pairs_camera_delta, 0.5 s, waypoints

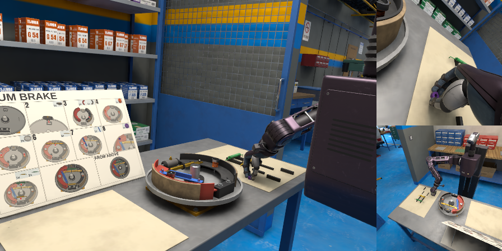R 212 171 1006, -8 97 22, -41 -23 88, 10, tips 13 26 105, 20 48 106, 6 49 105, -8 34 55, -18 33 49. Base. Camera 378, 8 -97 -22

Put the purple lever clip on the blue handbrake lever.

position x=-2 y=-26 z=-8 rotation rx=-0.1 ry=+0.0 rz=-0.1 grip=-10 thumb thumb_x=+1 thumb_y=+10 thumb_z=-2 index index_x=-1 index_y=-5 index_z=-2 middle middle_x=-1 middle_y=-4 middle_z=-2 ring ring_x=+0 ring_y=+0 ring_z=-4 little little_x=+1 little_y=+0 little_z=-4 | base forward=+0 left=+0 turn_left=+0.0
